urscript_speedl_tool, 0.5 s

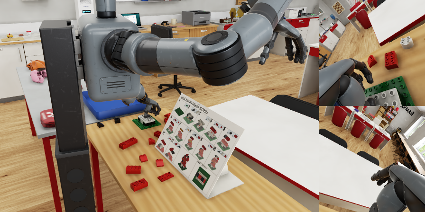R 380 226 884, 1 100 1, 95 -1 30, 96, tips 17 -13 122, 29 106 123, 6 107 125, -18 107 121. L -42 731 1495, -1 100 0, -68 -1 -73, 17, tips 15 -24 104, 26 -71 109, 6 -44 75, -13 -40 67. Base. Camera 760, 0 40 91, 100 0 0

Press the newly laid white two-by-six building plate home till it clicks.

speedl(in_tool([0.000, 0.000, 0.000, 0.00, 0.00, 0.00]), a=5) # right
rq_move(0) # right
set_thumb([0.000, 0.000, 0.000]) # right
set_index([0.000, 0.000, 0.000]) # right
set_middle([0.000, 0.000, 0.000]) # right
set_ring([0.000, 0.000, 0.000]) # right
speedl(in_tool([-0.002, -0.005, -0.054, 0.00, 0.00, 0.00]), a=5) # left
rq_move(194) # left
set_thumb([0.005, 0.007, 0.006]) # left
set_index([0.000, 0.000, 0.000]) # left
set_middle([0.000, 0.000, 0.000]) # left
set_ring([0.000, 0.000, 0.000]) # left
set_base([0.000, 0.000, 0.000])
